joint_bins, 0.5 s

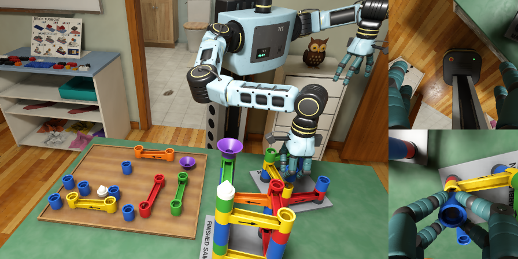R joints 70 48 -63 79 -106 98 59, 548 -315 153, 0 0 -100, -84 54 0, 6, tips 19 -12 130, 19 11 130, -19 10 130, -19 -12 130. L joints 111 36 -91 105 -71 97 -20, 423 102 305, 0 0 -100, 0 -100 0, 112, tips 19 66 131, 19 -66 131, -19 -66 131, -19 66 131. Torso joints 689. Base. Camera 867 -847 661, -70 45 -55, 54 84 1

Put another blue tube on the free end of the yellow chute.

120 128 126 126 125 117 127 0 128 128 128 128 128 128 129 128 128 129 129 128 128 128 128 128 128 128 128 255 128 128 128 128 128 128 128 128 128 128 128 128 128 128 128 128
